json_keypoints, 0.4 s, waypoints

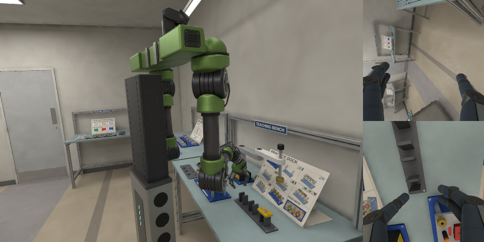R 413 -49 954, -1 0 -100, -95 32 1, 56, tips 0 -37 145, 12 36 147, -12 36 147. L 94 631 1134, 3 82 -58, -2 -58 -82, 126, tips 0 75 145, 12 -74 147, -12 -74 147. Base. Camera -382 -790 1522, 49 86 -16, 86 -50 -6
{"right": {"points": [414.8, -49.5, 1074.0, 449.2, -61.7, 953.4, 376.9, -37.1, 954.5], "thumb": [0.0, -37.2, 145.5], "index": [11.5, 36.3, 146.6], "middle": [-11.5, 36.4, 146.6]}, "left": {"points": [90.2, 533.4, 1203.0, 91.9, 589.0, 1074.0, 95.2, 673.5, 1193.1], "thumb": [0.0, 75.2, 145.4], "index": [11.5, -74.1, 146.5], "middle": [-11.5, -74.1, 146.5]}, "base": [0.0, 0.0, 0.000]}

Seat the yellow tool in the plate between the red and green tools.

{"right": {"points": [399.6, -210.1, 1050.3, 435.9, -220.9, 930.2, 361.8, -200.3, 930.5], "thumb": [0.0, -36.9, 145.5], "index": [11.5, 36.7, 146.7], "middle": [-11.5, 36.8, 146.7]}, "left": {"points": [90.2, 533.4, 1203.0, 91.8, 589.0, 1074.0, 95.2, 673.5, 1193.2]}}
